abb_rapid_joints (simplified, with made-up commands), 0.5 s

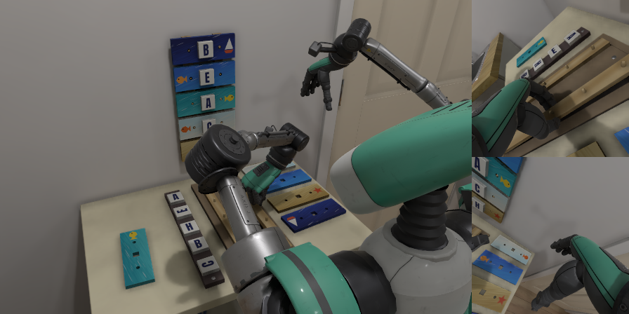R joints 114 40 -68 84 -106 97 -139, 571 -179 1234, 0 0 -100, 100 0 0, 96, tips 15 -12 123, 21 106 124, 4 106 125, -13 107 122, -28 104 102. L joints 124 5 -119 81 106 -104 154, 493 52 989, 0 -1 -100, 0 -100 1, 20, tips 15 -28 124, 23 -63 125, 5 -63 125, -10 -42 56, -22 -42 51. Torso joints 243. Base. Camera -214 417 1617, 79 -35 -51, -41 -91 0
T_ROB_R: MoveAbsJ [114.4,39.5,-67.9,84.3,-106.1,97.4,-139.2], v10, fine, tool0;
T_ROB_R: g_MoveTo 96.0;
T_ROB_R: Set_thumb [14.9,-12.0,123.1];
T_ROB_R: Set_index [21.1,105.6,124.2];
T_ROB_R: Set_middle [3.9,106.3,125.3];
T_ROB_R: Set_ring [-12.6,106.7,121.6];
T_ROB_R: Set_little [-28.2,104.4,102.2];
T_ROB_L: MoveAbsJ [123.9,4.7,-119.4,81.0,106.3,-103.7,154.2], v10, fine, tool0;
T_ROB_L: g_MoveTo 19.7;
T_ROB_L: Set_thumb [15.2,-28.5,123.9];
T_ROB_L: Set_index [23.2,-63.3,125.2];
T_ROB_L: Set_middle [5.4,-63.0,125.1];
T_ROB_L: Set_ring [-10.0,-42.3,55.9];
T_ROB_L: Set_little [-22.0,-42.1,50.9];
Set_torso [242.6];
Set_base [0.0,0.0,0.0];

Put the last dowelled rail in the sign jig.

T_ROB_L: MoveAbsJ [122.2,0.3,-121.2,77.7,104.8,-106.4,153.4], v40, fine, tool0;
T_ROB_L: g_MoveTo 5.1;
T_ROB_L: Set_thumb [18.0,-57.1,113.1];
T_ROB_L: Set_index [21.3,-48.3,120.1];
T_ROB_L: Set_middle [5.1,-48.4,118.8];
T_ROB_L: Set_ring [-10.0,-42.9,55.8];
T_ROB_L: Set_little [-21.6,-42.1,50.7];
Set_base [0.2,0.1,0.0];
